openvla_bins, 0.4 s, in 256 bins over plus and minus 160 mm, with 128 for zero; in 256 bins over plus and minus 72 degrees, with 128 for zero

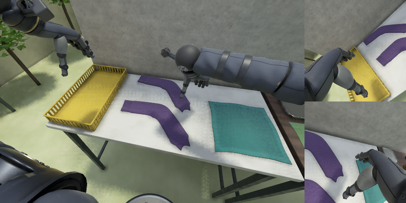R 167 -53 571, 0 68 73, 72 -51 47, 96, tips 15 -12 123, 21 106 124, 4 106 125, -13 107 122, -28 104 102. L -242 -127 426, 0 68 74, -36 68 -63, 96, tips 15 12 123, 21 -106 124, 4 -106 125, -13 -107 122, -28 -104 102. Base. Camera 531, 0 -68 -74

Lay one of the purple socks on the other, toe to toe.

127 128 128 128 128 128 255 128 128 128 128 128 128 128 128 128 128 128 128 128 128 128 127 128 127 128 128 128 255 128 128 128 128 128 128 128 128 128 128 128 128 128 128 128 128 128 121
